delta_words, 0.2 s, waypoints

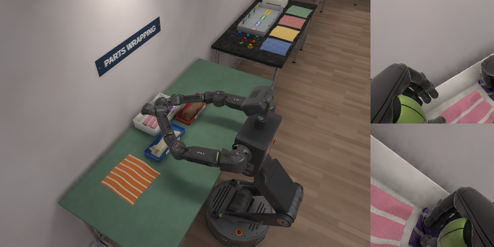R -220 1374 1441, -27 95 17, -80 -32 51, 14, tips 15 32 125, 21 61 126, 4 62 125, -12 62 122, -28 64 109. L -253 1263 1292, -5 93 36, 77 26 -58, 29, tips 15 -25 124, 21 -69 125, 4 -69 125, -13 -69 122, -28 -71 109. Base. Camera 1407, -1 73 69, 100 1 0

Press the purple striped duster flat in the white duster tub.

R left 1 down 5 near 1 open 1t500499500i500500500m500500500r500501500l500501500 L right 0 open 1t500500500i500500500l500499500 B500500500
